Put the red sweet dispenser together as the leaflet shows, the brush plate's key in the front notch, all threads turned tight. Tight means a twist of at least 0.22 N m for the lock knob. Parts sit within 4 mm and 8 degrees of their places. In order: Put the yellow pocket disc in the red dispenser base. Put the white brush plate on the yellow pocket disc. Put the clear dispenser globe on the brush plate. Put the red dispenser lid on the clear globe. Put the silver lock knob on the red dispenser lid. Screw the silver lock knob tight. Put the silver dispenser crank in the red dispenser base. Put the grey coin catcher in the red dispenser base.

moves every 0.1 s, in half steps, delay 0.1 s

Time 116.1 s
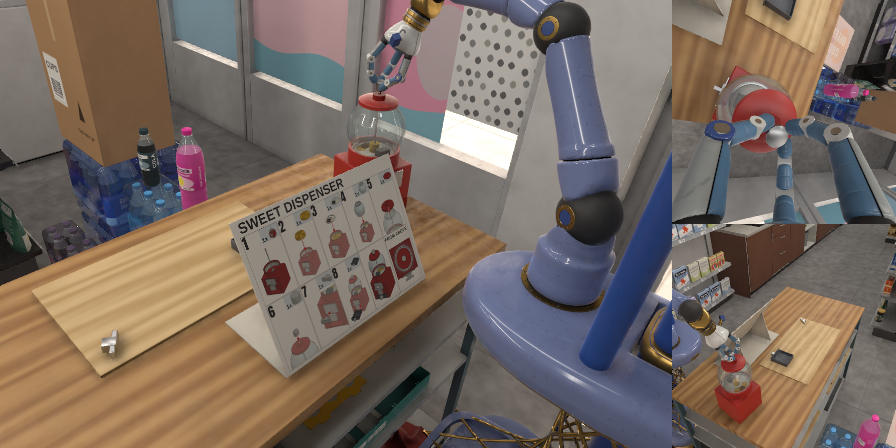C534 R534603559455589498446475580019t500479646i509505642m482511646e608554494

hold
hold
R501488502
R502478508
R506484521t500508497i498499499
R510496530
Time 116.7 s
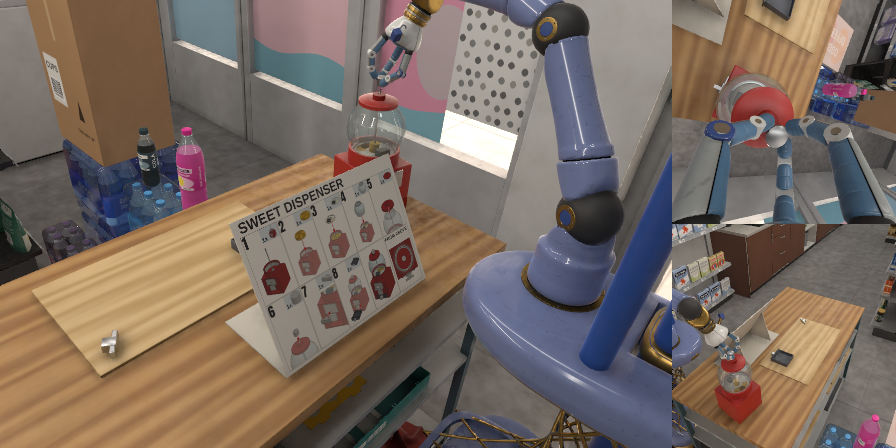C534 R534600560455589498446475580019t500479646i509505642m482511646e608555495

R508500523
R502500508
hold
hold
R496500485502500501500
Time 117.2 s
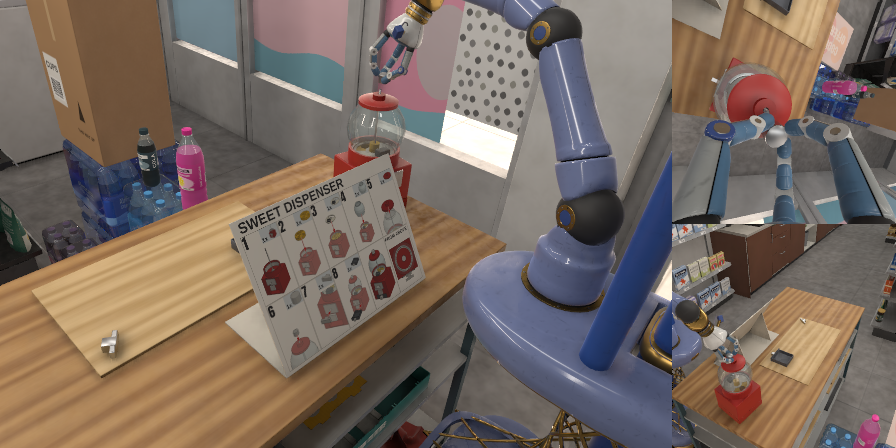C534 R535600564455589498446475580019t500479646i508505642m482511646e607557499

R490502472
R493504473501500502500
R496510486
R499508496
hold
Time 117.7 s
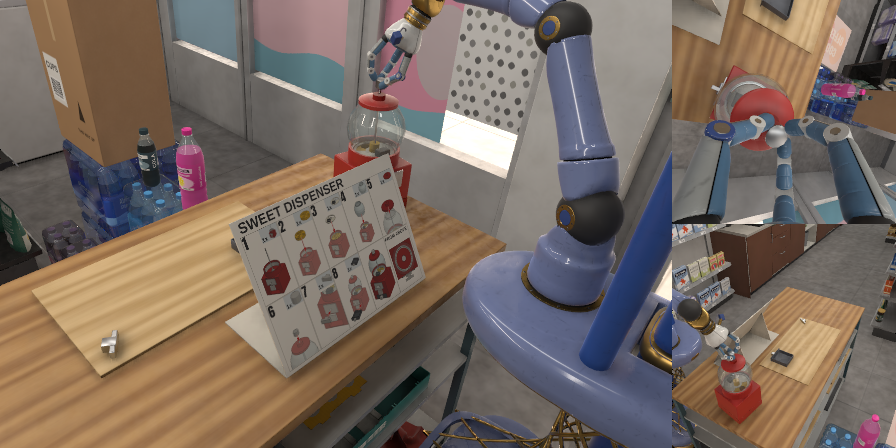C534 R533602559454589498446473580019t500479646i508505642m482511646e608554494

hold
hold
R502500499
R501502498500502500500
R499506498
R500508500500502500500
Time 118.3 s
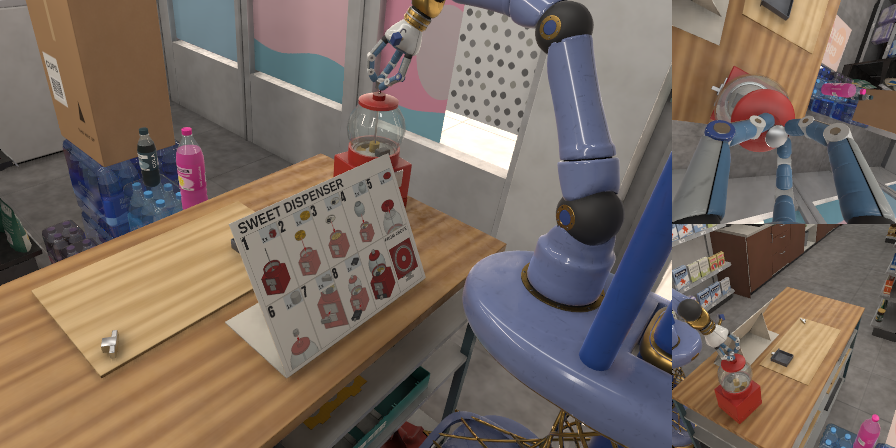C534 R533602559454589499447473580019t500479646i508505642m482511646e608553494

R501508502
R502508499
R502508499
R500508500
R500508500
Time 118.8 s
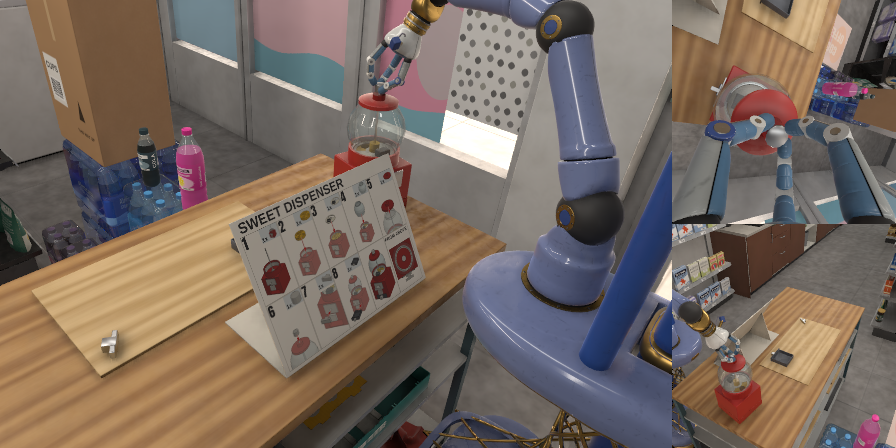C534 R533605559454589499447473580019t500479646i508505642m482511646e609553493

R501504498
R500498500
R500498500i498498498m508487494
Rt501507498
hold
hold
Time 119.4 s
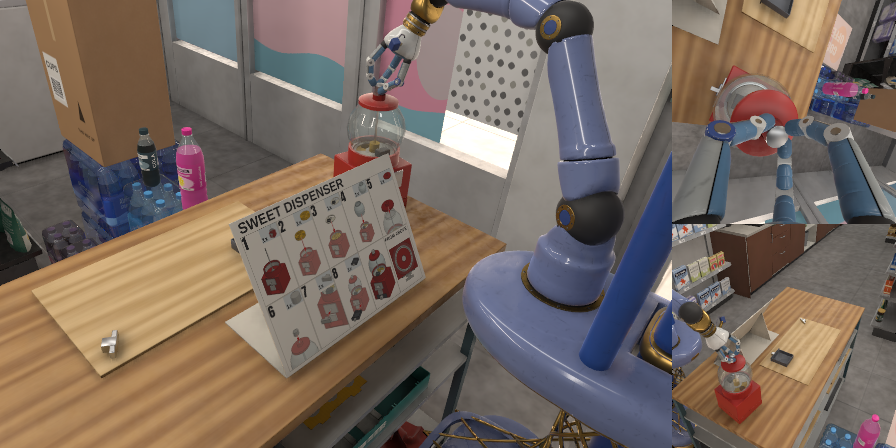C534 R533605559454589499447473581018t500479646i508505641m481511647e609553494

hold
R502500499500512500500
R502500499500524500500
R502500499500530500500
R502498499500534500500
R502498499500536500500
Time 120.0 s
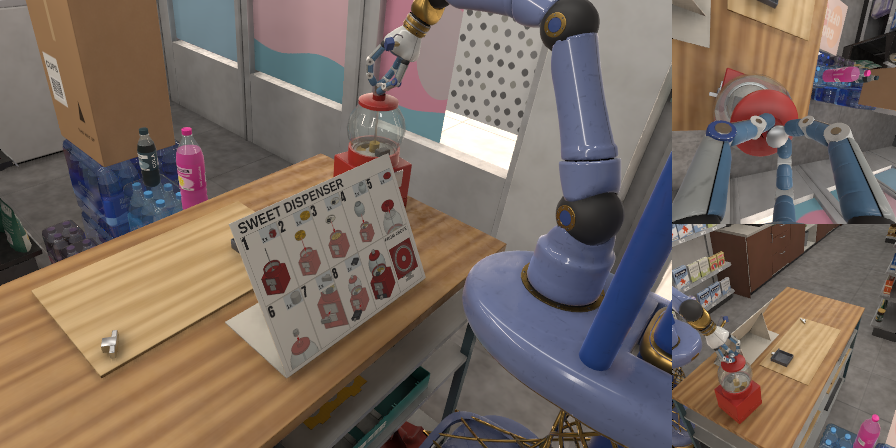C534 R533605560454589507462474589018t500479646i508505641m482511647e609551490

R502500499500538500500
R501498498500538500500
R501500498502536499500
R501500498502536499500
R501498498500538500500
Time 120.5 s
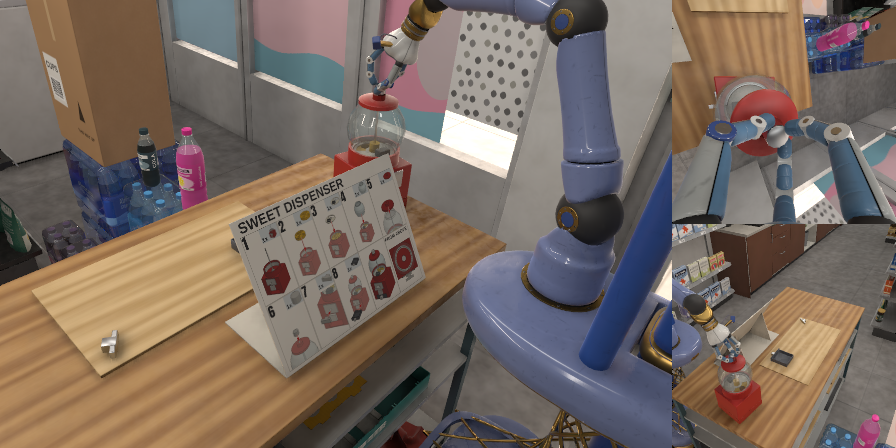C534 R533605560459589523495473596018t500479646i508505641m482512647e608547482

R501498498500538500500
R501498498500534500500i498500499m508486494
R501498498499520498500
hold
R501498498500502500500
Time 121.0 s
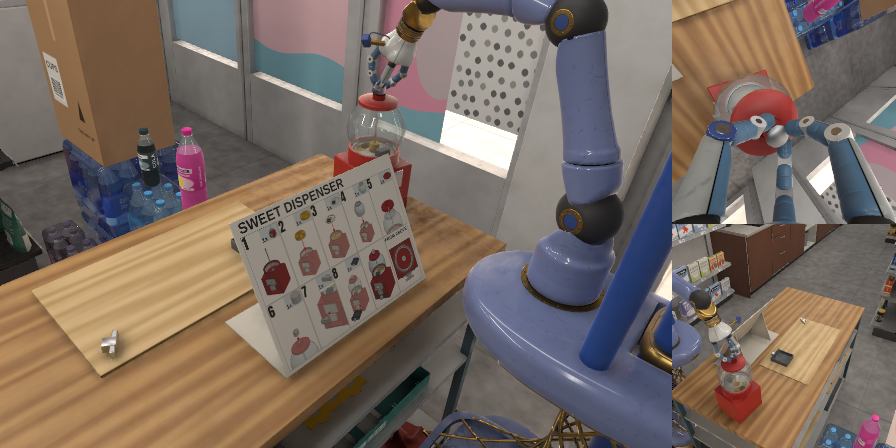C534 R534605561467589532521474594018t500479646i508505641m481511647e606546478

hold
Rt500506498i499500500m508492496
R501500496t500502499m502497499
R501500496500502500500t500499500i501500500m499500500
R501500498t500498500i501500500m498500500
R501500498499498498500t500498500i502501500
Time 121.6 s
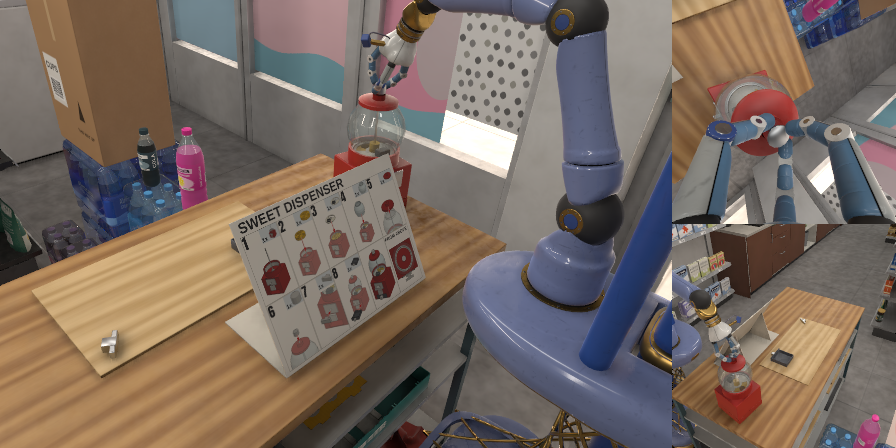C534 R534605561467589533522474594020t500479646i508506641m481513647e606546478

R501500498497490490500t500497500i502501500m498500500
R500500500495480483500t500495500i507504501m495501499
R498500501494474479500i511506503
R500500500494474479500i513506504m497501499
R500500500494472479500i509504504m499500500
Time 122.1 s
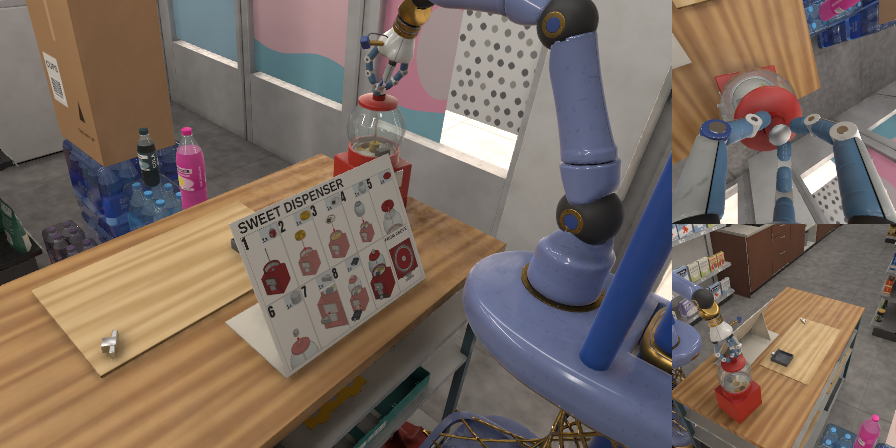C534 R534605560473593526506475597032t500473647i515510642m476514646e603549482

R498500501495468481500
R498500501493466481500
R500500500492466479500
R500502500493464481500
R500502500491462482500
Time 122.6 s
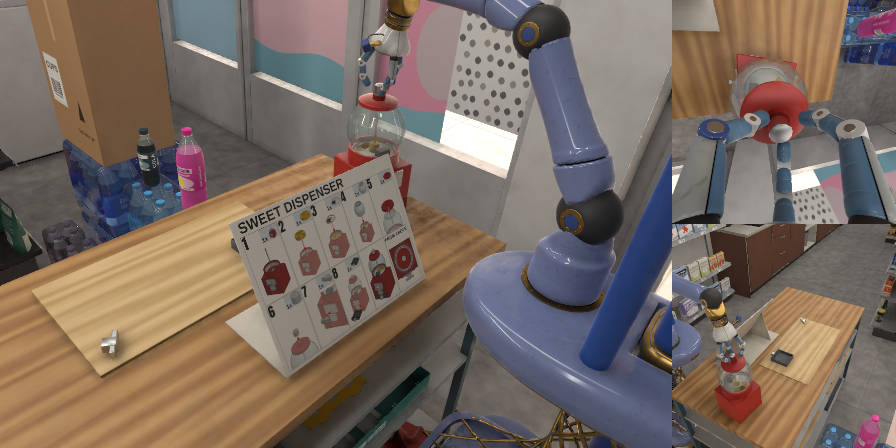C534 R535605560486598514472483595039t500472646i524514646m475514646e596556491

R500500500491458482500
R500502500491456484500
R499502498492452488500
R500502500494448491500
R500502500496446495500
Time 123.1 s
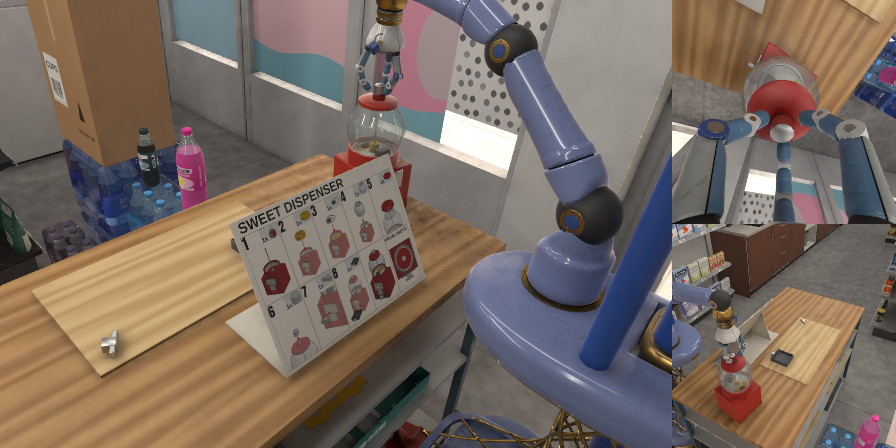C534 R535605559497600503434496575039t500472646i524514646m475514646e588566500

R500500500499442498500
R499500498502438499500
R500500500502438499500
R500500500499436498500
R500500500499432498500
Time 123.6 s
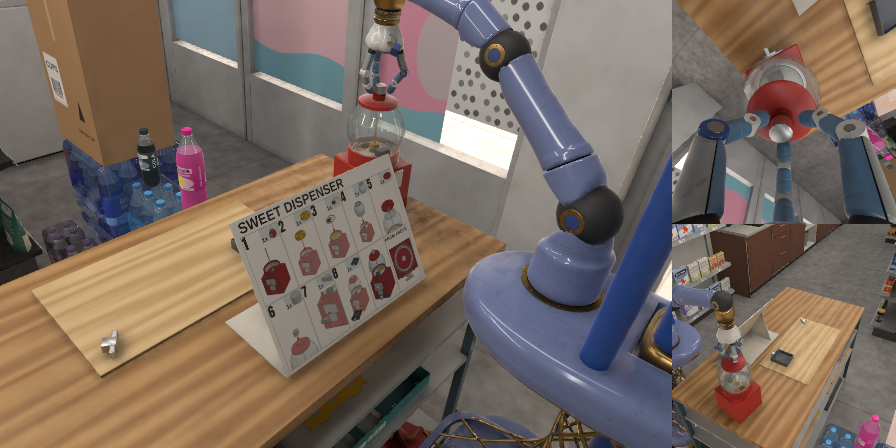C534 R535605559499600501404498528039t500472646i524514646m475514646e587569502

R500500500502430499500
R502498499502430499500
R502498499502428499500
R498500501501424498500
R500500500499422498500
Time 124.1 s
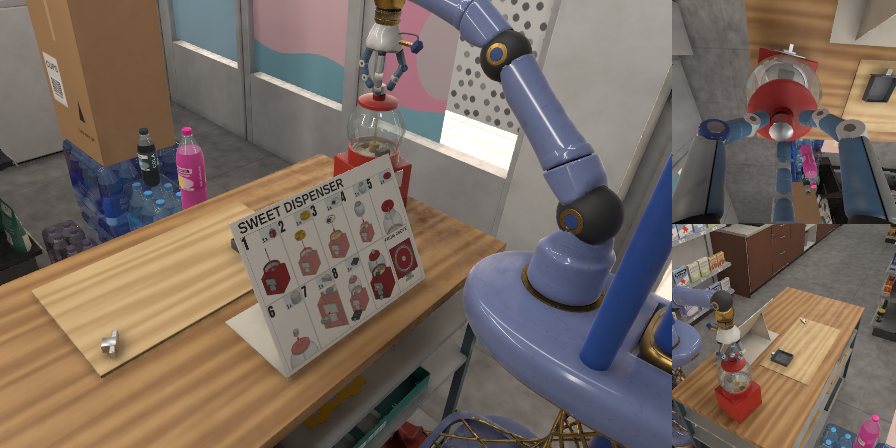C534 R535605559499600501408500461039t500472646i524514646m475514646e588569502

R500500500500422500500
R500500500502420499500
R500498500502418499500
R500500500501416498500
R500500500501414498500
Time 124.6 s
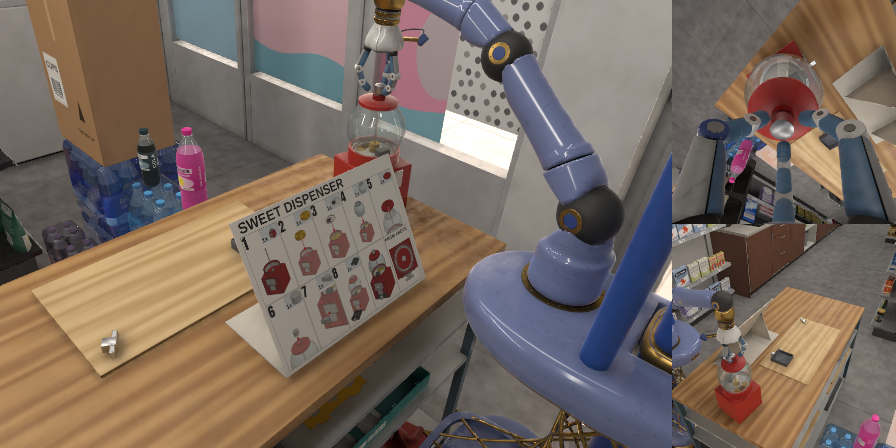C534 R535605559499600501462501408039t500472646i524514646m475514646e589570504

R499500498500410500500
R500500500500414500500
R502498501502448499500
R500500500502484499500
hold
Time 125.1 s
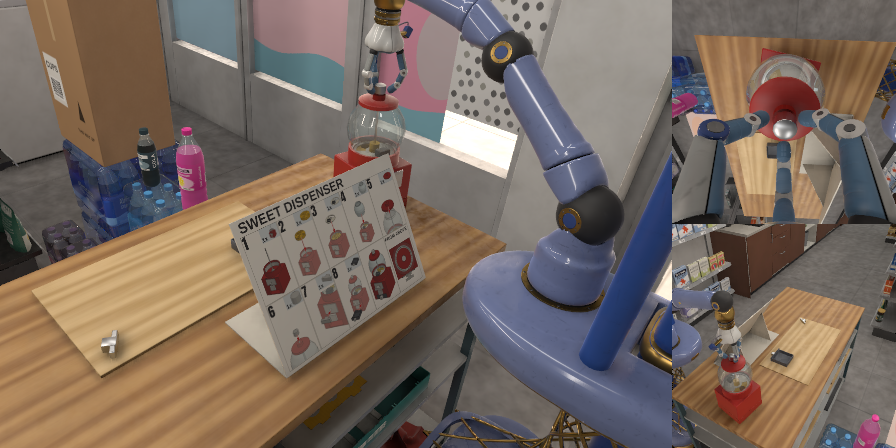C534 R535605560499600502533502406039t500472646i524514646m475514646e590570504

R500500500
Rt500503500i498499500m502499500
R500498500500504500500t500508500i493496500m507496500
R500498500500510500500t500512500i490494500m510495500
R500500500498524501500t500503500i498499500m503499500
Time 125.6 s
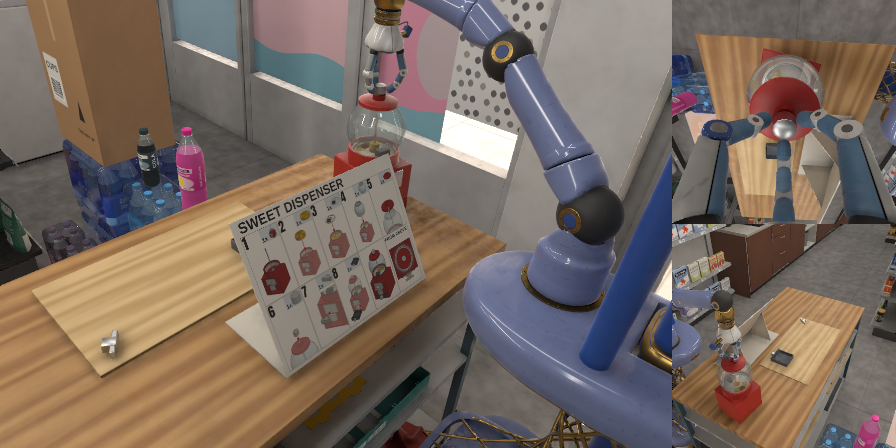C534 R535605559499600502532502405031t500477647i521512647m479512647e590570504

R500500500498542501500t500502498i496498497m503498498
R500502500500570500500t500505496i492495495m505497496
R499500498501594502500t500507496i489495494m508495495
R499498498499602502500t500508497i489495495m508496496
R499496498499604502500t500508496i489495495
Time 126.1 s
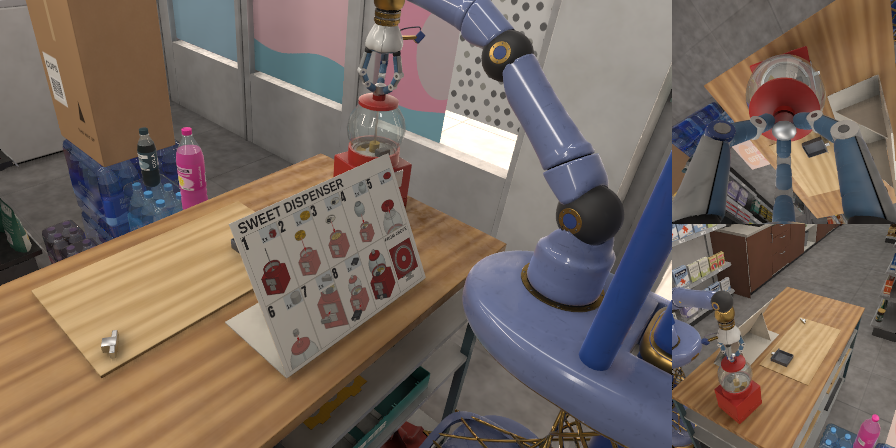C534 R535606560499600502470501405023t500480646i518510645m485508644e589569504

R499496498498604501500e498504499
R501496496498604501500
R501496496499604502500t500509496i490496496m507497497
R499496496499604502500
R498496494499604502500
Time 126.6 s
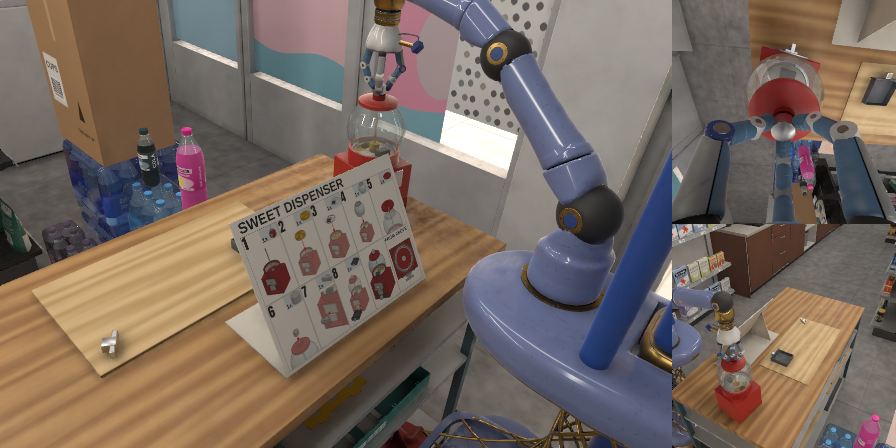C534 R535606560499600501403499474022t500480645i517510645m484508644e588569503

R498496494499604502500
R498496494499604502500i492495496
R496496495498606501500m509496496
R496496495498604501500
R496496495499602502500
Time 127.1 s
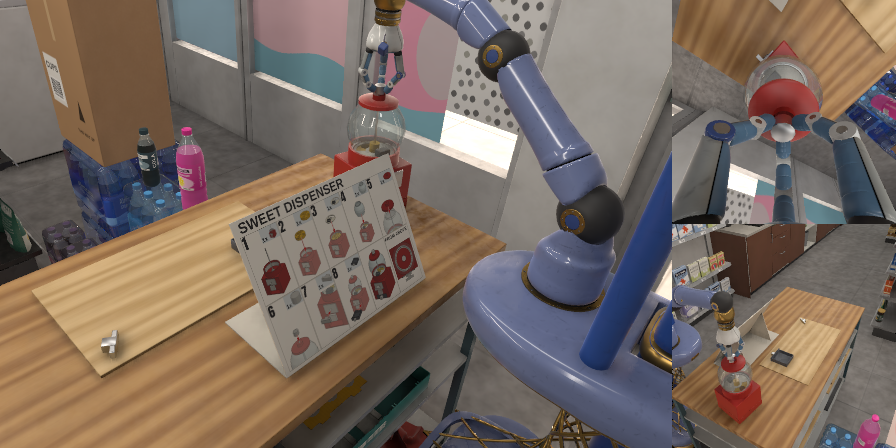C534 R535606560500600501427499568022t500480645i516510645m483509645e587569502

R496496495499604502500t500508497i494495497m510495495
R496496495499604502500
R496496495499604502500
R496496495501604502500
R495496497501604502500i493494496m510492494
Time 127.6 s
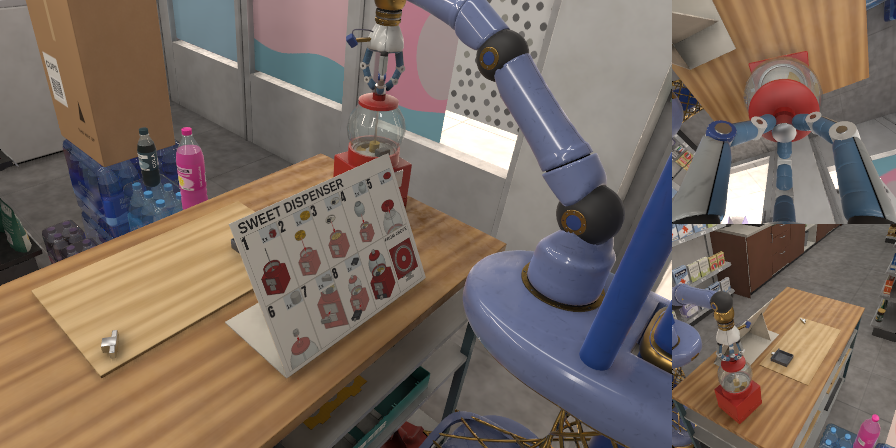C534 R536606560499600501519499598022t500481645i517510645m484511645e586568500

R495496497499604502500
R495496497499604504500
R495496497501604502500
R495496497501606502500
R495496497499604502500t500506497i491495495m509490494
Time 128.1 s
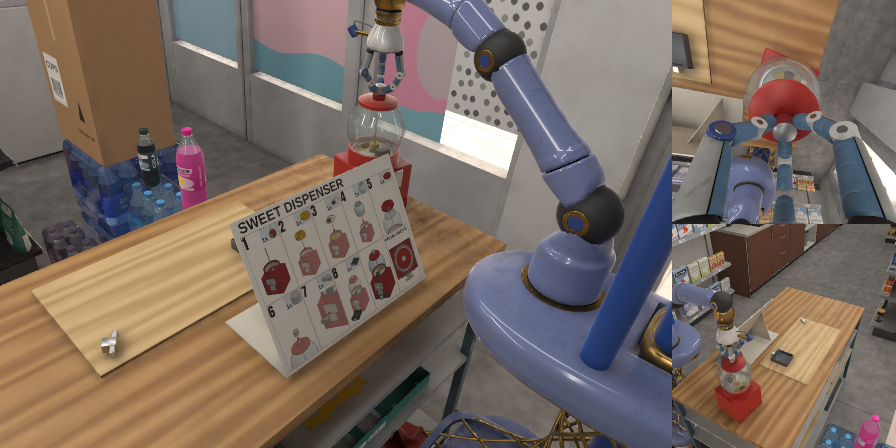C534 R535606560499600501593500536023t500481645i517510646m484511644e584568499

R497494497499604504500
R496494499501604502500
R495494497501604502500
R497496497501596502500
R497494497501560502500
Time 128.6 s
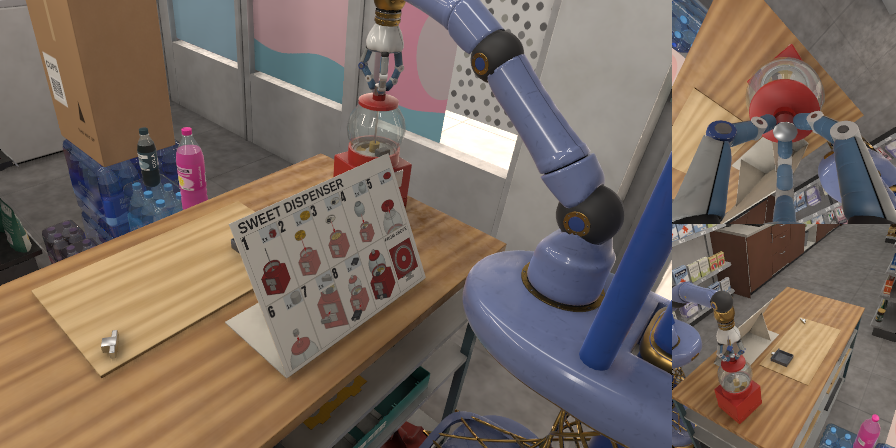C534 R535606560499600501581502441023t500481645i518510646m485510644e582568497

Ri490496496m507491495
R498494499
Rm507490495
R499500498500500500500
hold
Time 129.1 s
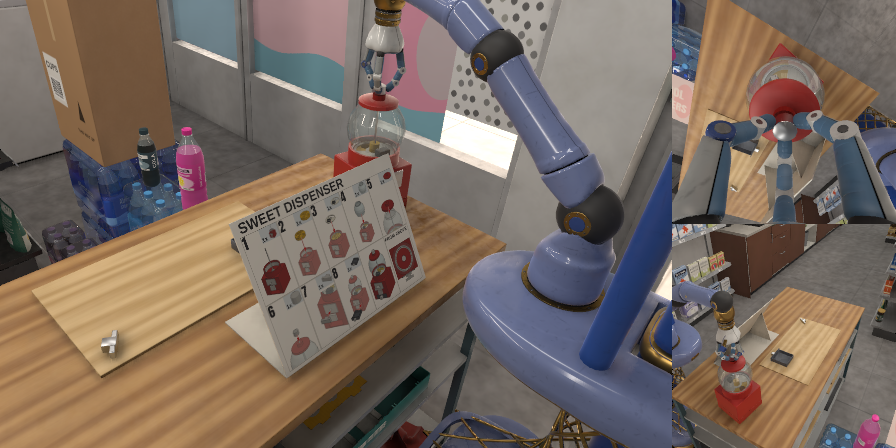C534 R535606560499600501569502428023t500481645i518510646m485510644e582568496

hold
hold
R498496499500492500500t500506498i491498497m506493496
R496494499500482500500t500503499i496499499m503497499
R496494499502464499500t500499500i501500500m500501500
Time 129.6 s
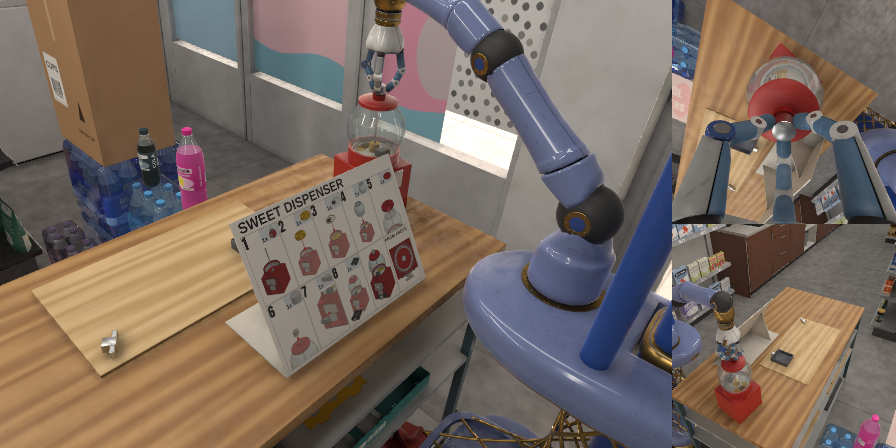C534 R535606560499600501571501430023t500480645i518510646m485509644e582568497

R498496499502442499500m499500500
R498496501500420500500t500498500i501498499m499500499
R501498502500404500500
R500500500501398498500i499498499
R500500500501398498500i498498499m501501500
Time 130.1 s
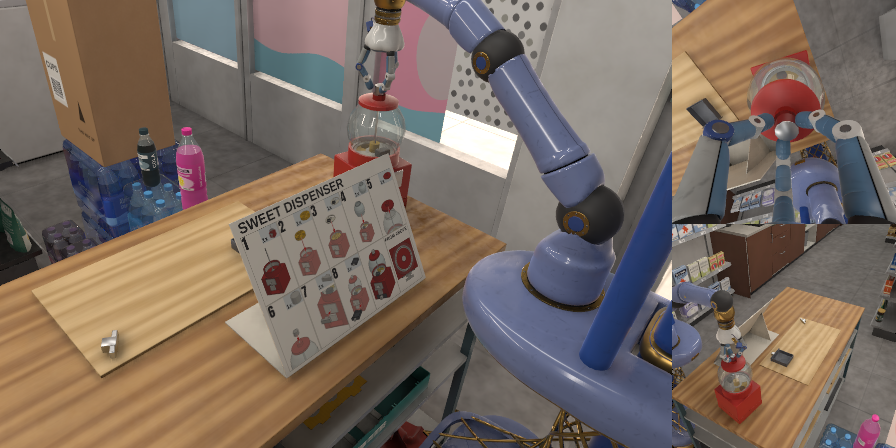C534 R535605560499600501600501492027t500478645i521511646m482509644e583568498

R500500500501398498500
R501500502500398500500m502501500
R501500502500398500500
R501502502501398498500m504501499
R500500500501398498500
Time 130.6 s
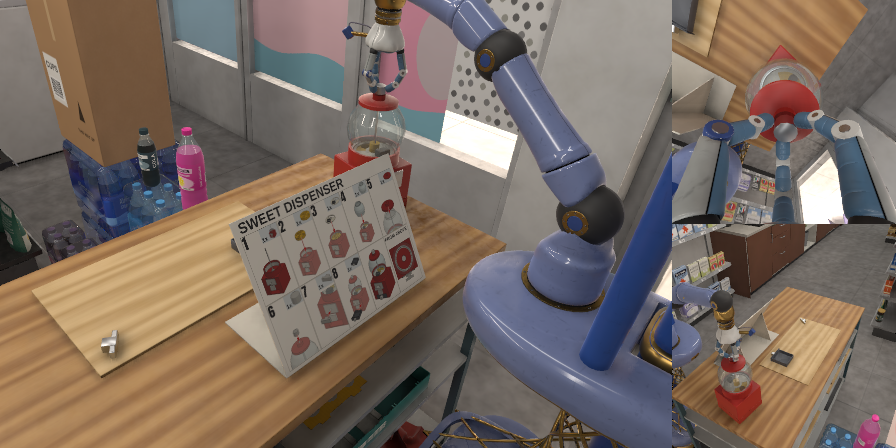C534 R535605560499600501562500579028t500478645i519510645m480510645e584568499

R498500501501398498500m505500499
R499500502500398500500i500501500m505500498
R498500501500398500500m506499498
R500502500501398498500
R499500498501398498500
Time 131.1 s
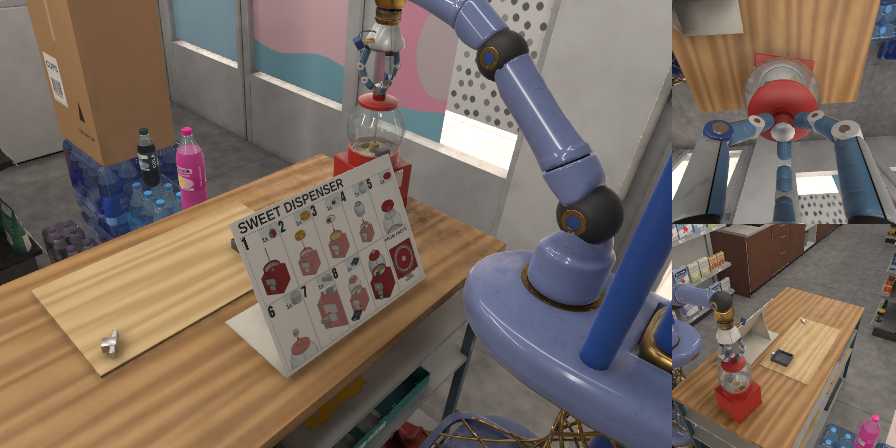C534 R535606560499600501468498595027t500478645i519511645m482511644e586568500

R498500499499398498500m505499498
R498500501499398498500m505499498
R500502500501398498500i500499500
R499500498502398499500m504498498
R499500498501396498500
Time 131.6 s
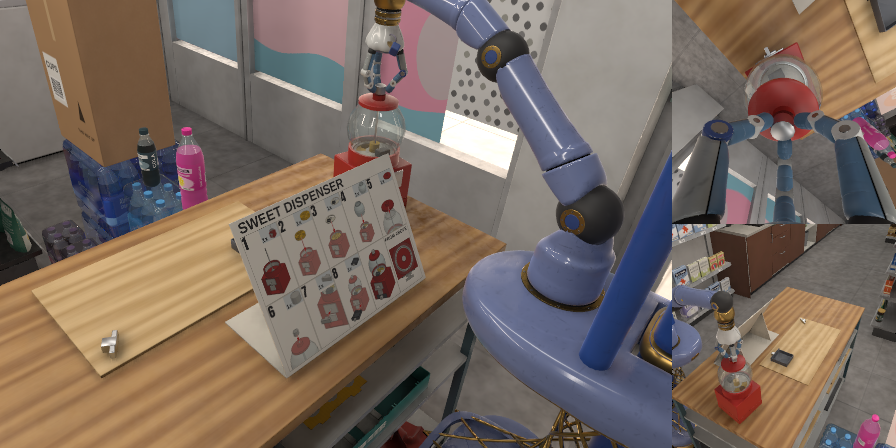C534 R535606560499600501403499526026t500477646i519511645m484510644e586569501

R500500500501398498500t500502499
R500500500499400498500
R500500500499398498500m503499499
R500500500502398499500m502499500
R502500499502398499500
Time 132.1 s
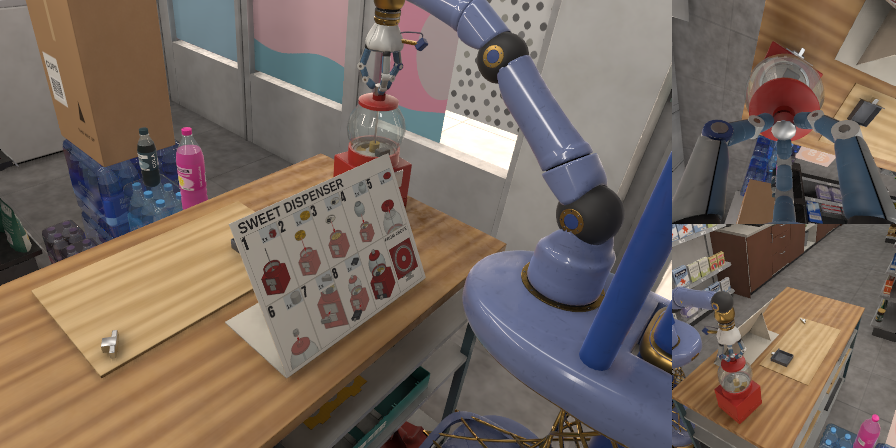C534 R535606560499600501425500434025t500478645i520510646m485509643e587570503

R502498499501396498500
R500500500501398498500
R500500500502398499500
R502500501502398499500t500500501m502500499
R502500501502398499500m502501499
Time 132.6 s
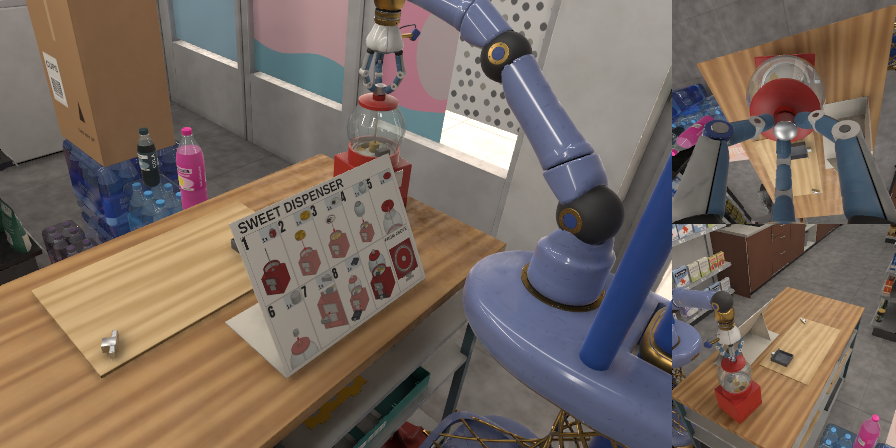C534 R535606560499600501515502401025t500479645i520511646m484509644e589570504

R501500502501406498500t500499500
R501498502502442499500
R500500500500480500500
hold
hold
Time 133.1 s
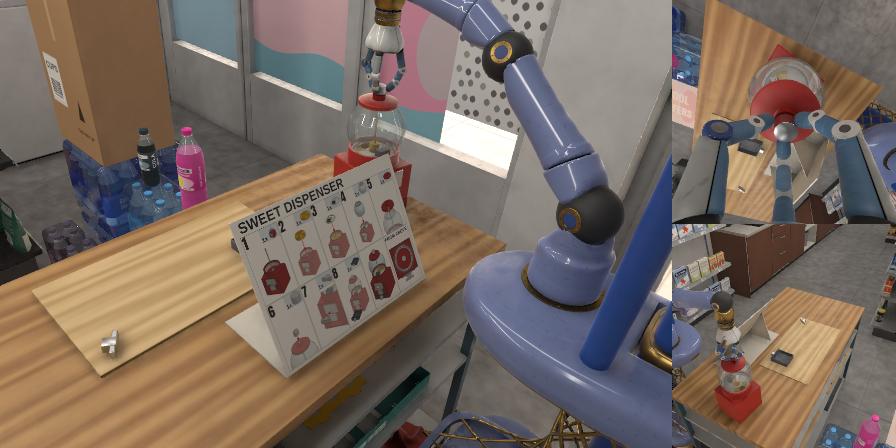C534 R535606560499600502565502424027t500478645i520511646m483509644e590570505

R501500502500506500500t500499501i501501500m497503502
R502498501500512500500t500505502i501501501m496503503
R502500499500524500500t500499501i498500500m498501502
R500500500500542500500t500503498i492496497m506497498
R500498500499568502500t500507496i486492494m513492494
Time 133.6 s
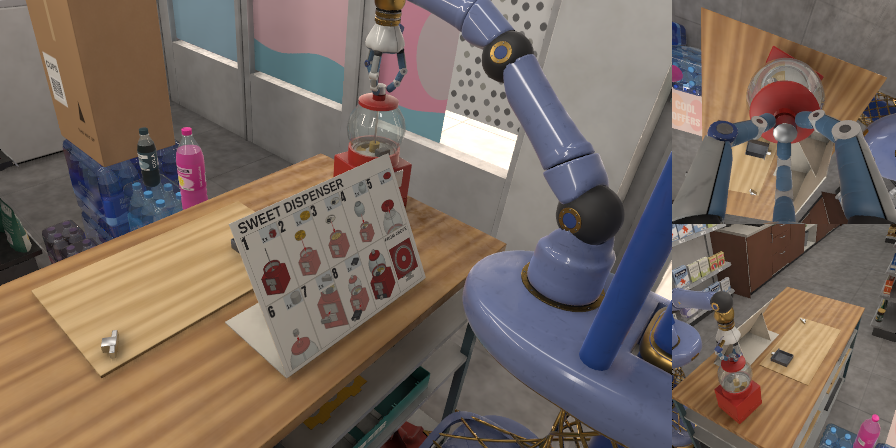C534 R536606560499600502552502415029t500479646i520511646m480512646e590570504

R500500500499592502500t500502501i501501501m501500501
R500498500499602502500t500496502i500502501m498500501
R498498499498604501500t500500499i495500499m504496499
R498500499498602501500t500505497i489495495m509494495
R500500500498602501500t500509496i486492493m512493494
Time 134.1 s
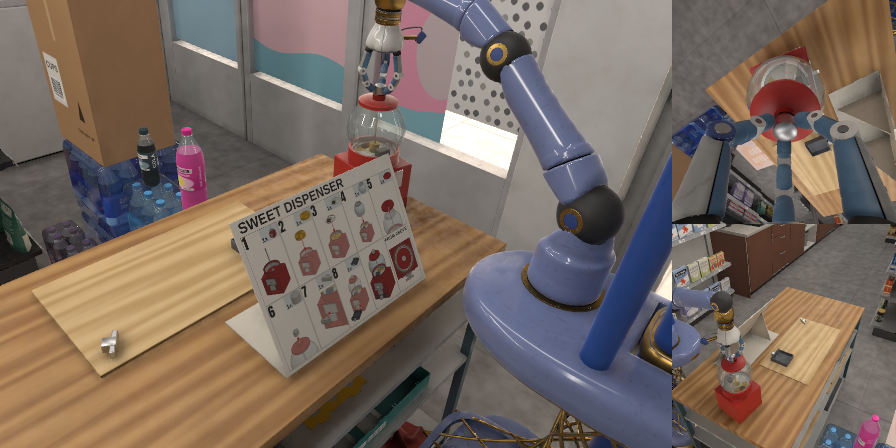C534 R535606560499600501466501406025t500480645i519510646m483510646e588570503

R500498500501604502500
R500498500501604502500i487494494m509494495e502498499
R499498498499604502500i486495494m508494496
R500498500499604502500m508495496
R499498498498604501500i486496494
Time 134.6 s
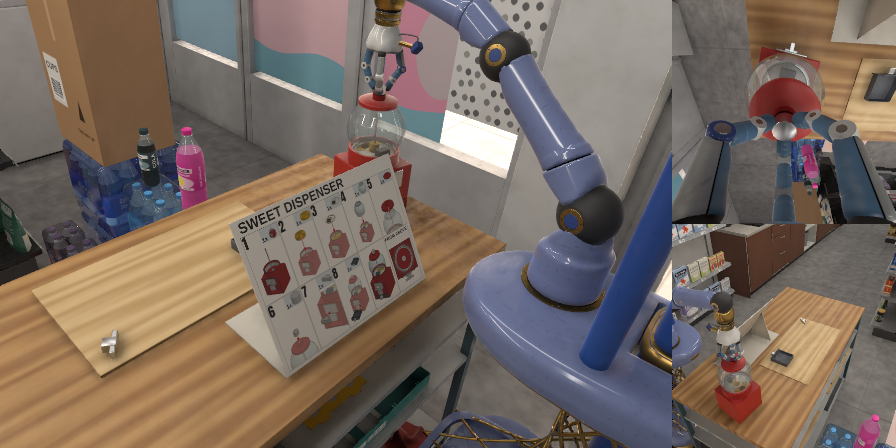C534 R535606560499600502402499478022t500481645i519508646m485509645e588569503

R499498498499604502500
R498498499499604502500
R498496499499604502500
R498498499499602502500
R498498499499602502500
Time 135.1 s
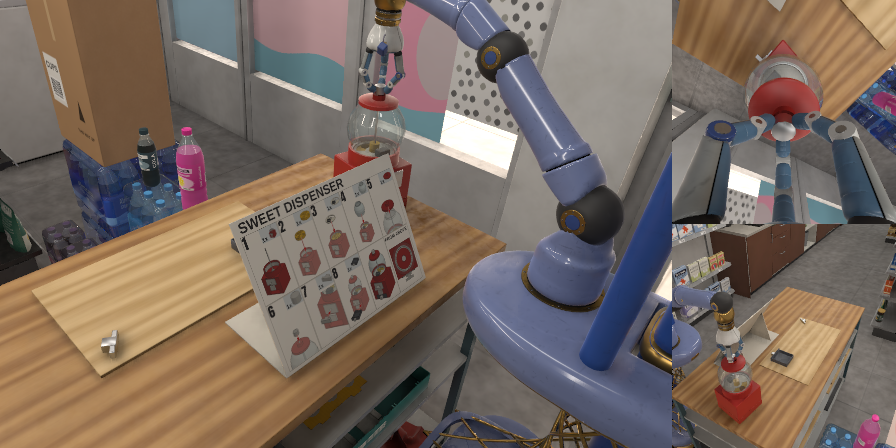C534 R536606560499600501429499570022t500480646i517509646m484508645e586569501

R498496499499604502500i489495494
R498496501501604502500
R498498501501604502500
R496496501499604502500
R496496501499604502500
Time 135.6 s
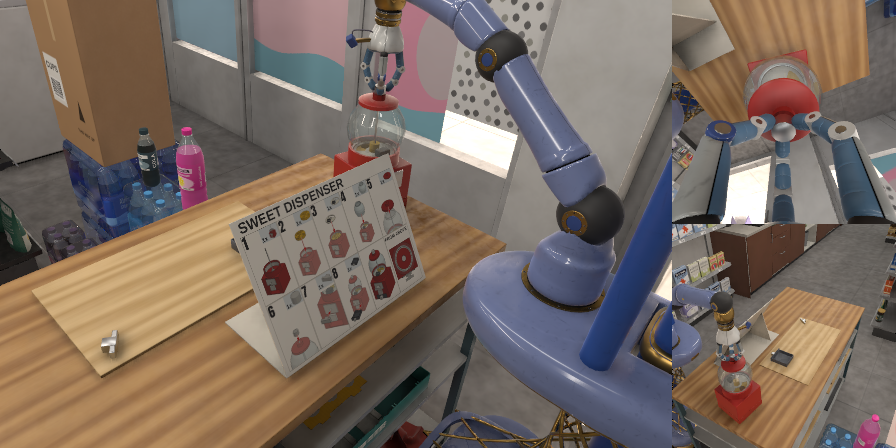C534 R536606560499600501521499598022t500480645i517509646m483508645e585569500

R496498501501604502500i490494495m511497495
R498496501501602504500
R498496501501602502500
R499496502501604502500
R497496503501604502500
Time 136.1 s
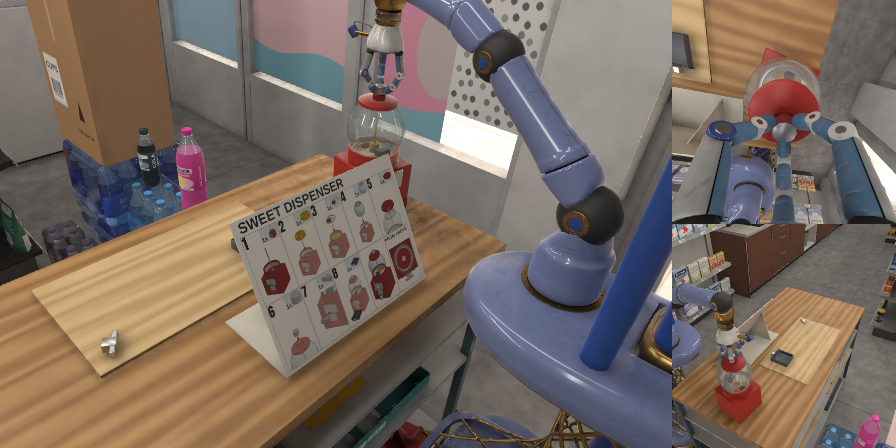C534 R535606560499600501593501536022t500481645i517510646m483510646e583569499

R499496502501604502500i490493494m512494494
R499496502501604502500
R501496502501604502500
R501496502501596502500i489493494m510491494
R500496500501558502500
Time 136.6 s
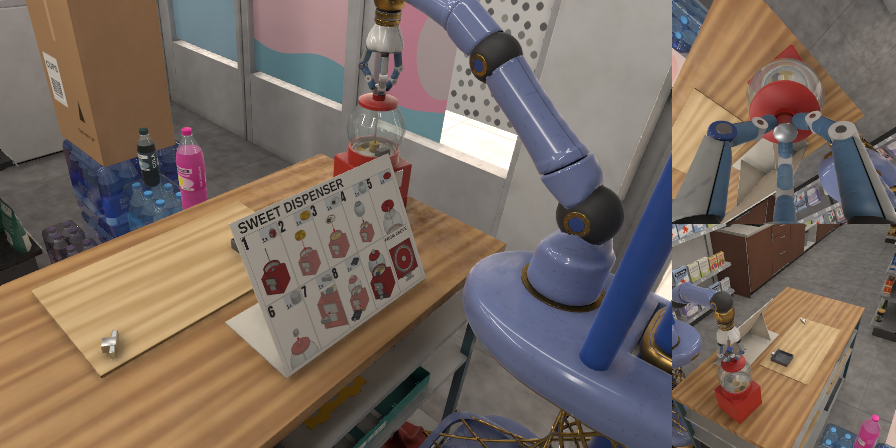C534 R535606560499600501581502441022t500482645i518509646m484512645e582569497

R500496500500520500500
Ri487494493
hold
R500500500500500500500
hold
